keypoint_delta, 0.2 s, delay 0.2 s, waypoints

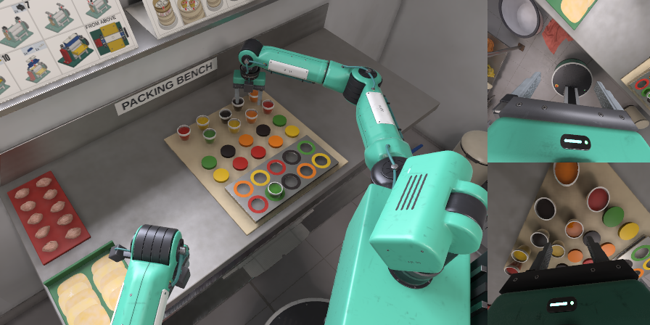R 44 964 1022, 0 100 -1, 100 0 -9, 70. L -133 822 277, 0 100 0, 35 0 94, 110. Base. Camera 1083, 2 80 60, 100 -3 0

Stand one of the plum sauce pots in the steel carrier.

R500537500 L500500500499500500499501500 B500501501
